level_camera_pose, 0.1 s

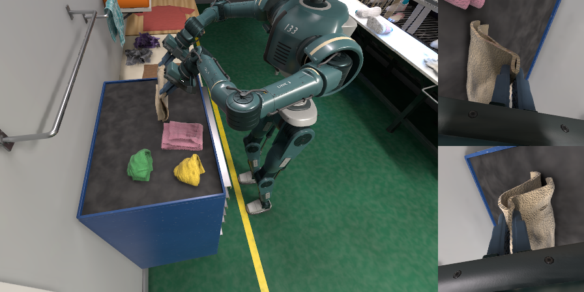R -225 557 880, -68 70 -23, 69 71 12, 6. L -190 553 688, -71 70 -3, -69 -71 -14, 6. Base. Camera 1639, 3 79 62, 100 -4 0
R444639470432570477569571512006 L453638422429570497431429486006 B500500500

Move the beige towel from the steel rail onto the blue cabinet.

R447642471433571478571570512005 L456641423430572497429431486005
